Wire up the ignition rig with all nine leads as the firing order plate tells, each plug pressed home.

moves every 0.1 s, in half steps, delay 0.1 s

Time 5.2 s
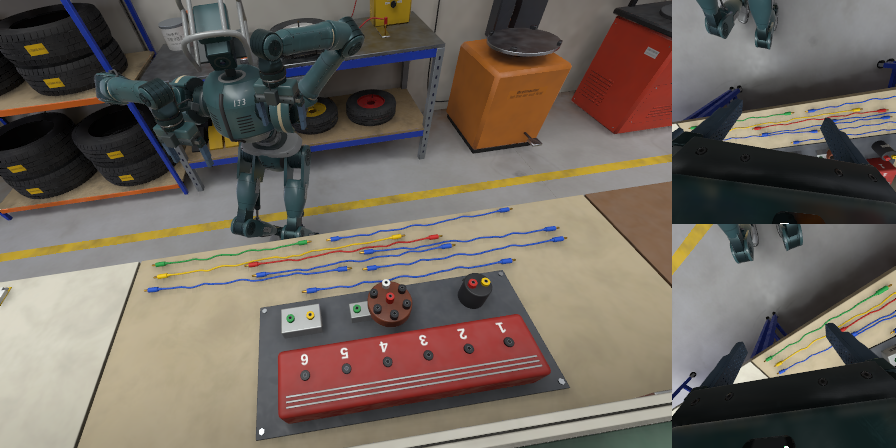C550 R376642436500600500596500473110e317601479 L450625449500600500596500474110e499588504

hold
R500496500 L500496500
R500484500e500484500 L500484500e500484500
R500470500e500468500 L500470500e500468500
R500458500e500458500 L500458500e500460500
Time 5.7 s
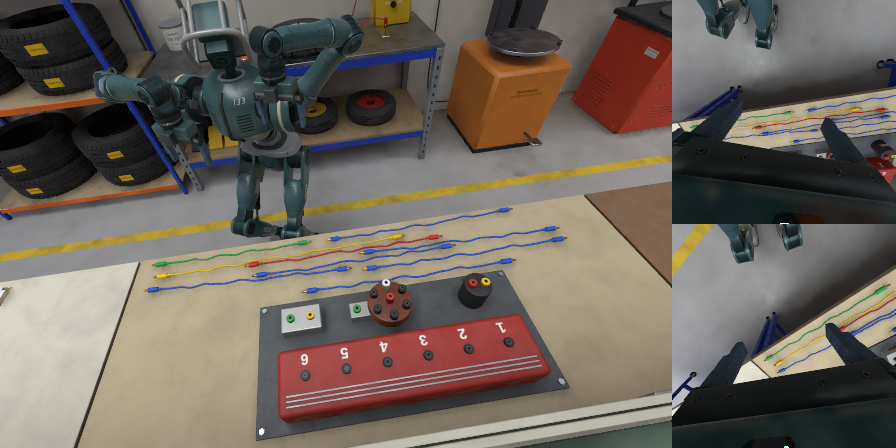C550 R376639436500600500596500473110e317600479 L450623449499600500596501474110e499586504

R500450500e502456502 L500450500e498456500
R500450500e502456502 L500450500e498456500
R500458500e500460500 L500458500e500458500
R500460500e500460500 L500460500e500460500
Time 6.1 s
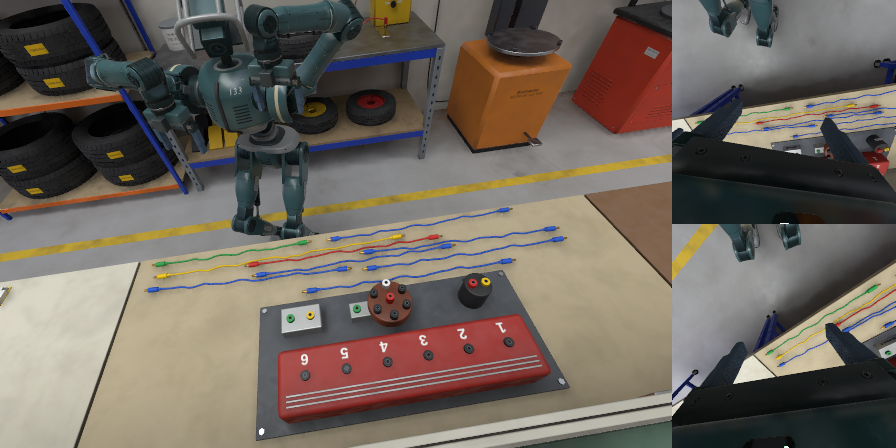C550 R376630436500600500596500474110e318590480 L450613449500600500596500474110e499577504

R500462500e500460500 L500462500e500460500
R500460500e500460500 L500462500e500460500
R500462500e500460500 L500462500e500460500
R500462500e500462500 L500460500e500460500
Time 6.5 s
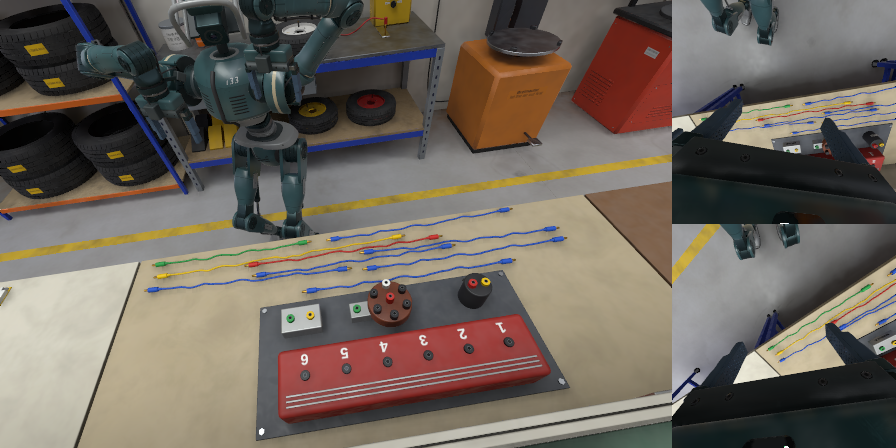C550 R376621436500600500596500474110e318581480 L450604449500600500596500474110e499568504

R500464500e498462498 L500464500e502462500
R500472500e496464498 L500474500e504464500
R500488500e496480498 L500488500e504480500
hold
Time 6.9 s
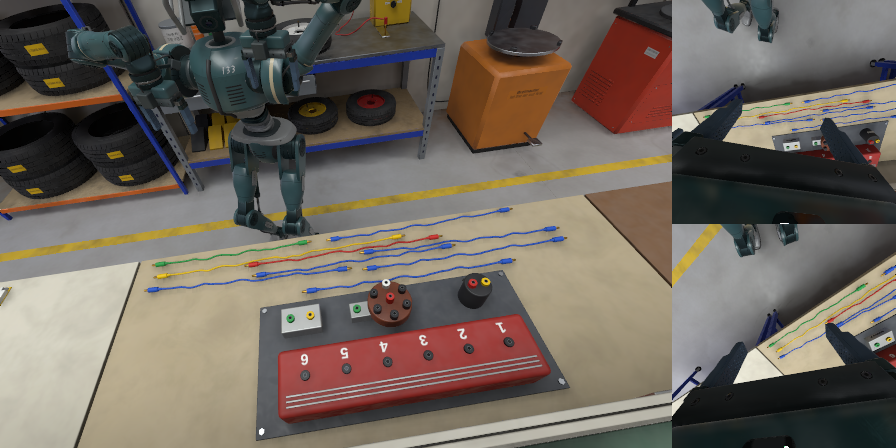C550 R376613436500600500596500473110e317573479 L450596449500600500596500474110e499559504

hold
hold
hold
hold
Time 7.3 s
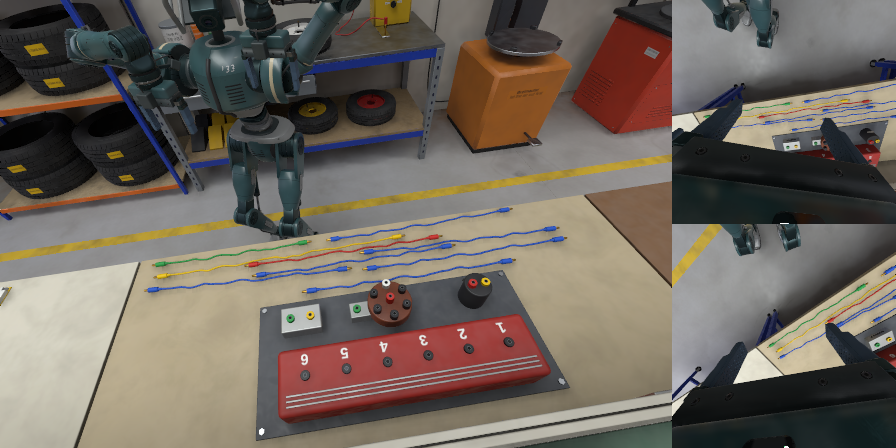C550 R376613436500600500596500473110e317573479 L450596449499600500596501474110e499559504

B502502501
B505505504
B509509508
R502500498 B512513511
B516518513
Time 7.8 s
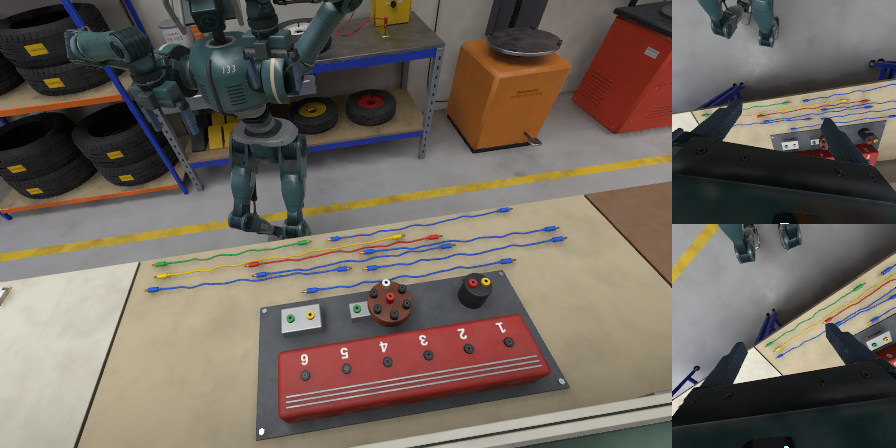C550 R378613435500600500597500474110e319573476 L451596448500600500597500474110e501559503

B520522516
B523525519
B526528522
B528530524
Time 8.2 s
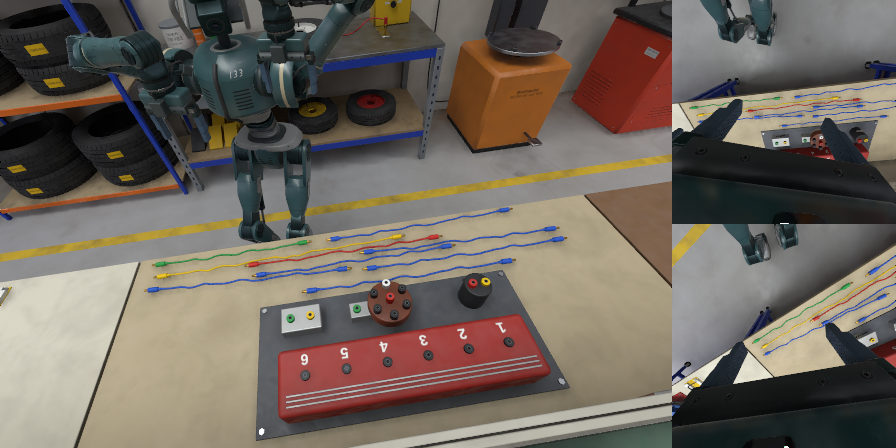C550 R391613422500600500598500479110e329573462 L463596440500600500598500480110e509559497

B530533526
B531535528
B533537529
B534538529
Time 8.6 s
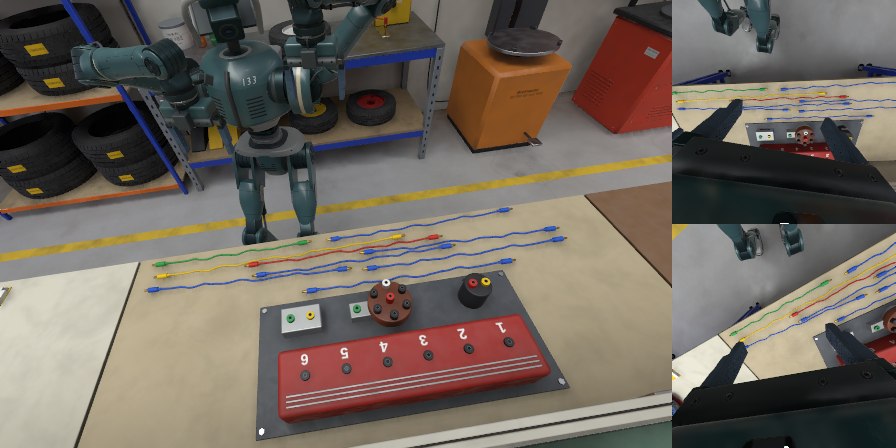C550 R411613406500600500599500487110e346573440 L482596429500600500599500487110e523559490

B534538529
B534538530
B534537529
B534537528
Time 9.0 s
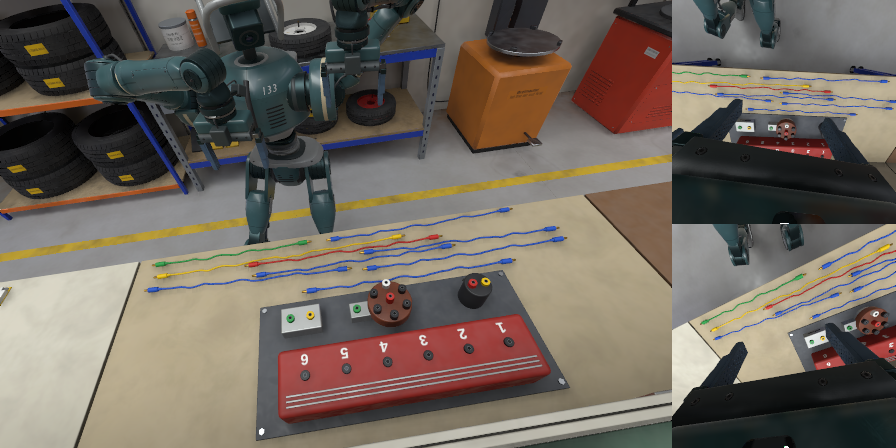C550 R436613389500600500600500496110e368573418 L504596419500600500600500497110e540559483

B532535528
B530533527
B528531524
B526529522
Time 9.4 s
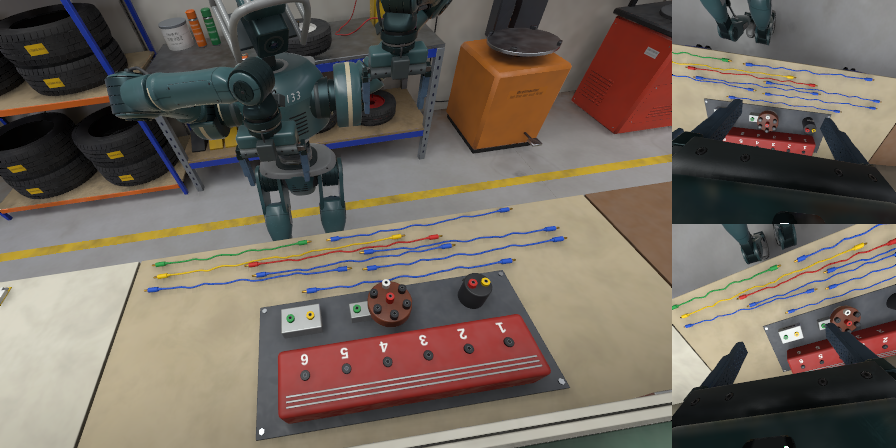C550 R460613375500600500600500505110e390573398 L526597410499600500600501505110e555559478

B523526520
B520522517
B517518514
B514514511
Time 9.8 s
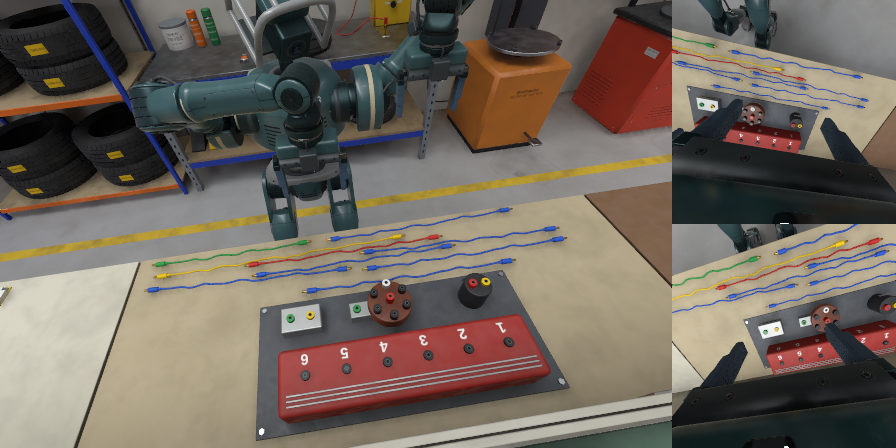C550 R479613367500600500599500511110e408573385 L542597406499600500599501511110e567559475

B510510508
B506506505
hold
hold
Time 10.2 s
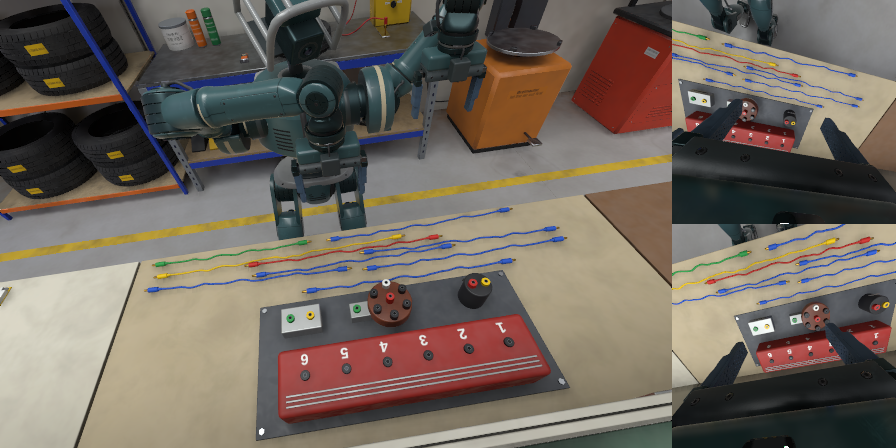C550 R487613363500600500599500514110e415573379 L549597404499600500599501514110e573559474

hold
hold
hold
hold
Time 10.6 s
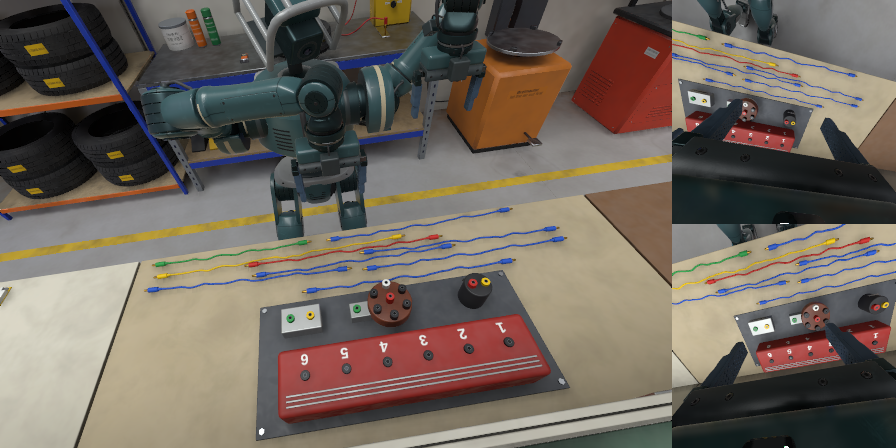C550 R486613363500600500599500514110e415573379 L549596404500600500599500514110e572559474

L504502498498498500500
L513506494496494502500
L527510489492488503500
L540516483489482505500e533534508
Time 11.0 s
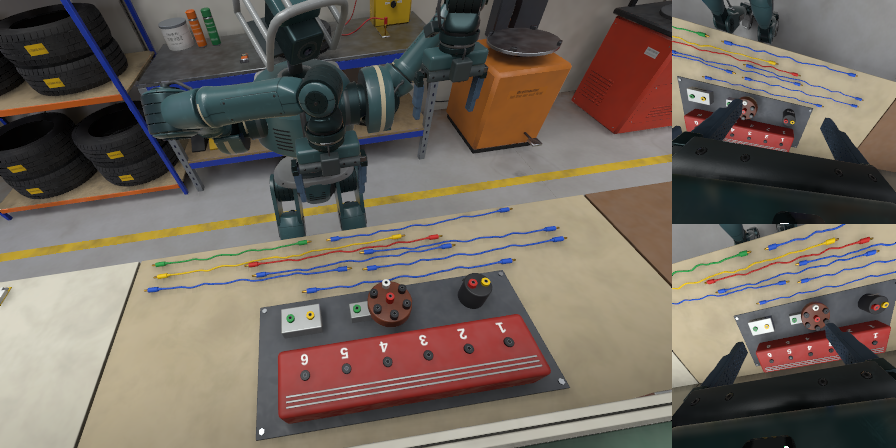C550 R486613363500600500599500514110e415573379 L550597404499600499599501516110e573559474

L550524478485476506500e543550507
L559534471483472508500e547560507
L563542467481470510500e549568507
L562550461479468512500e551578502
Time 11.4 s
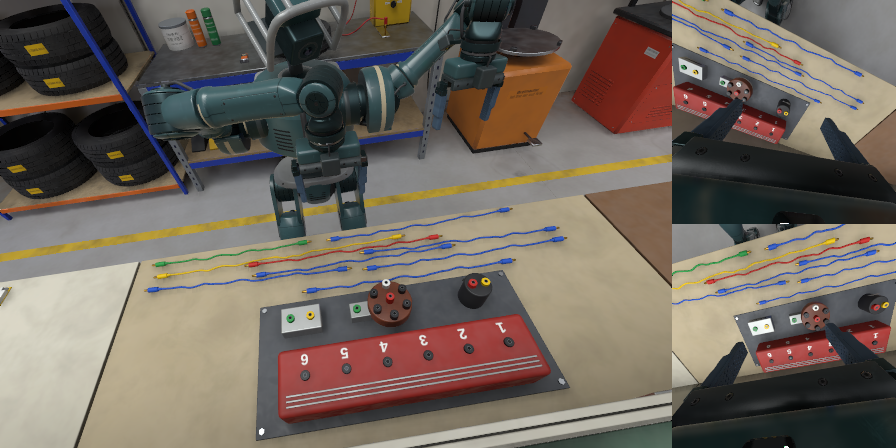C550 R487613363500600500599500514110e415573379 L561602399495599487594509533110e582570476

L557560453479466514500e550588494
L551568448481466514500e545592487
L542572441482468516500e538594484
L527572437482470516500e533600474
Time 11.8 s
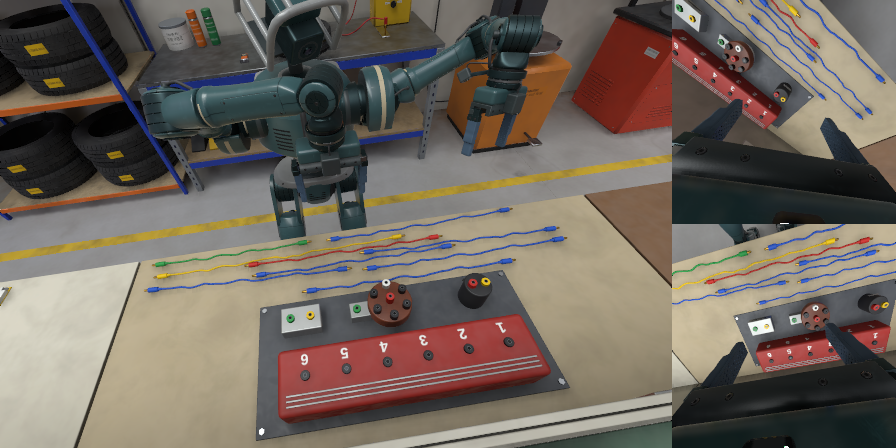C550 R487613363500600500599500514110e415573379 L574615389490595471581525553110e593588475

L513572432482472516500e526600465
L498568430484476516500e518594460
L484560431486482516500e509588457
L475552434485484514500e505574455
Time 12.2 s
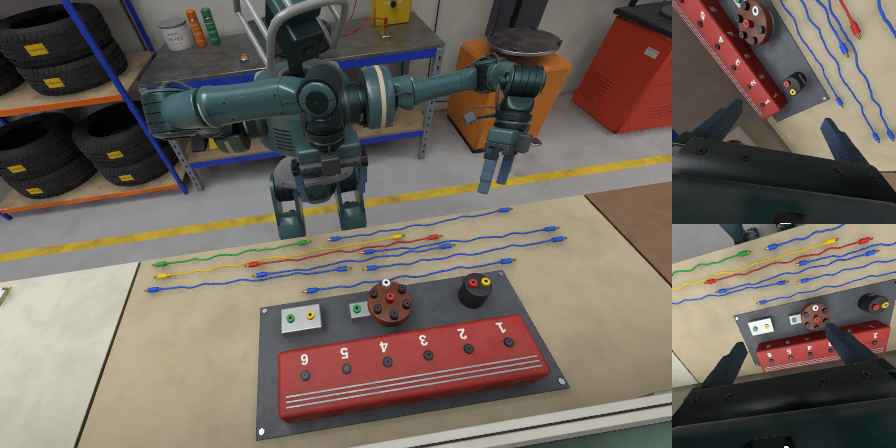C550 R487613363500600500599500514110e415572379 L578630376486589457566540563110e599610467

L469544439487488511500
L466532445489490511500
L469526455491492511500
L474518467493496507500
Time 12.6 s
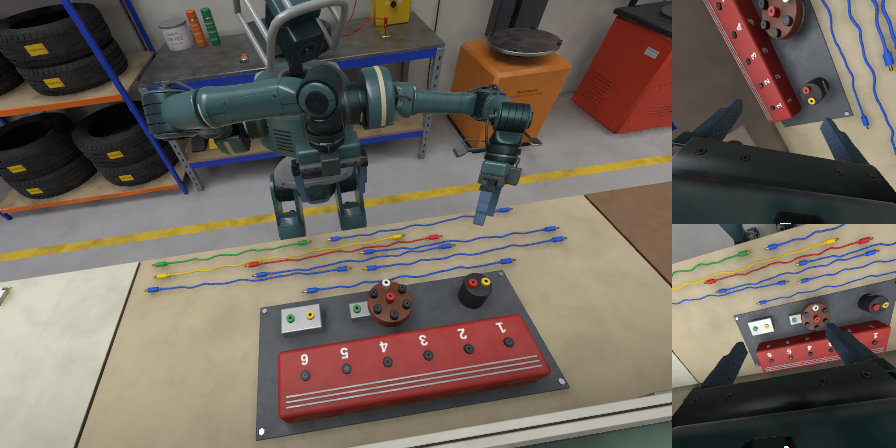C550 R487613363500600500599500514110e415573379 L571642361482583446553554565110e598626457

L482510480494498505500
L491504491
L498502498498500500500
hold
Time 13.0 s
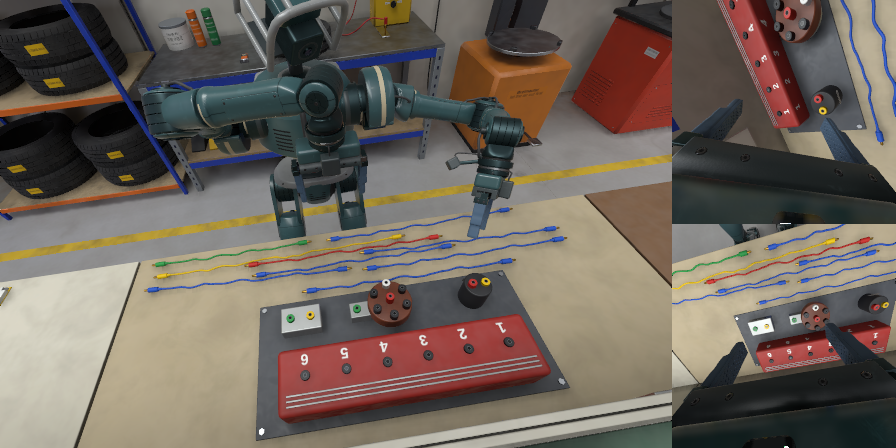C550 R487613363500600500599500514110e415573379 L567645356480580443549558564110e597630453

hold
hold
R488506499498504502460 L494504501502498498460
R472514501496508502460 L486508504502496496460
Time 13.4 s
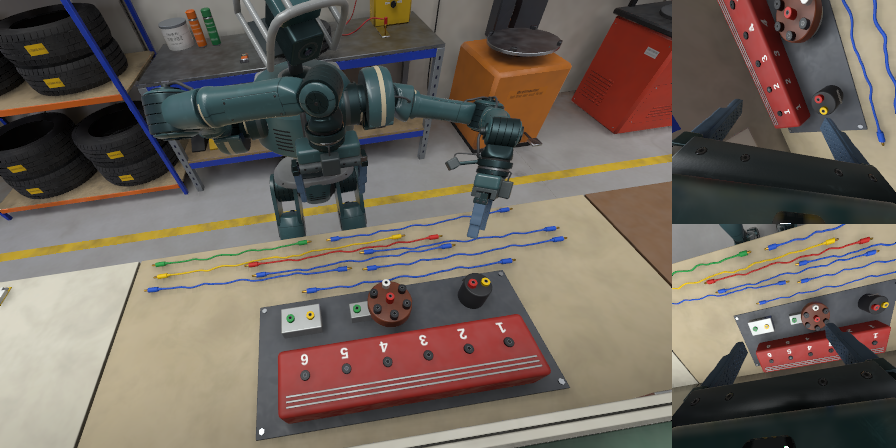C550 R487613363500600500599500514110e415573379 L567645356480579442549559564110e597630454

R450526500494514505460 L473516507503492494460
R430538500491520507460 L463526510507488491460
R413548500489524509460 L455530511507486487460
R405550500489526509460e420498509 L451532511506484485460
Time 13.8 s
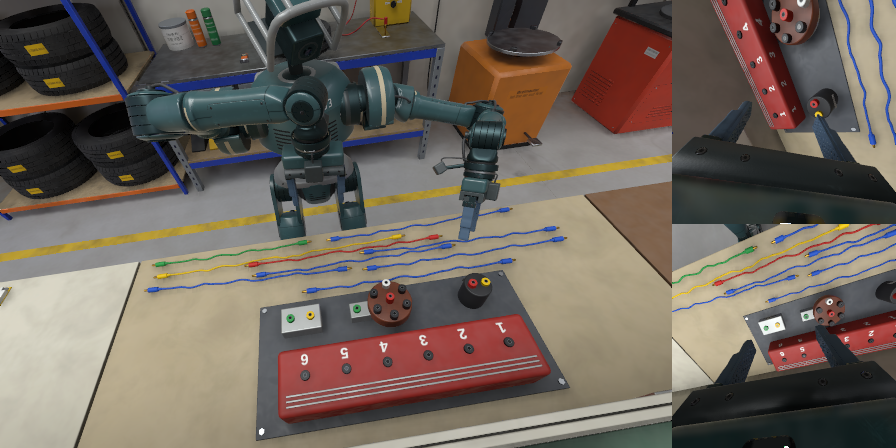C550 R478618363497600497600503506084e405573379 L562647357486581444549555568086e597632451

R401552501489528509460e423498515 L449534514509484487460
R403552501487528510461 L451534513509484487460
R403552501487528511500 L451534511509484487500
R403552501489528511500 L449532512509484487500
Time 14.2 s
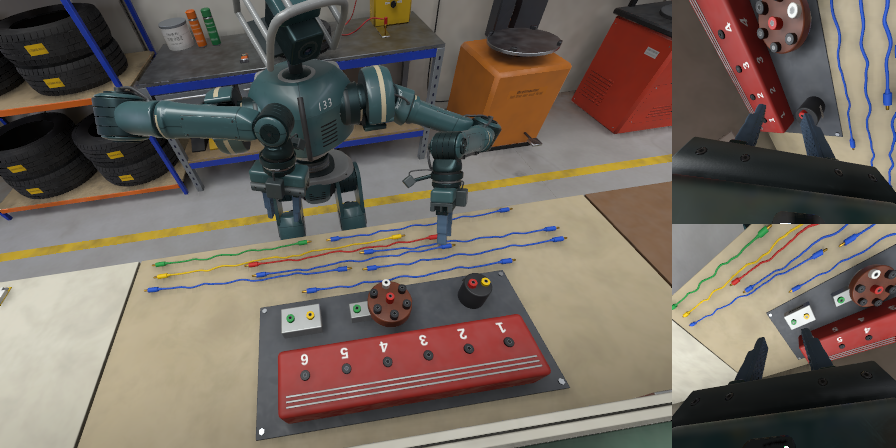C550 R455631363487598488598510482044e388573381 L550656360503586449545545577045e593639441

R403552501489528511500 L449532514506484485500e469518439
R403552501487528511500 L449532514506484485500e471502439
R404552503487528510500 L449532514509484487500e469494435
R404552503489526509500 L449534514509484487500e467492435
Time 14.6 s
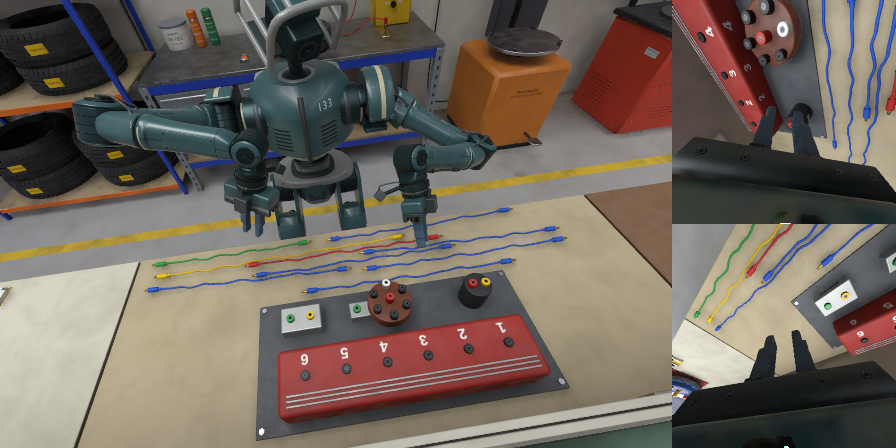C550 R433642363476595482590515460023e374577385 L539663363518587455539536585023e586643427

R403550501489526511500 L449534514509484487500e463490436
R403550501487528511500 L449534512509484487500e456482432
R404552503487528511500 L449534512509484487500e456462430
R404552503487528511500 L449534514509484487500e454448431
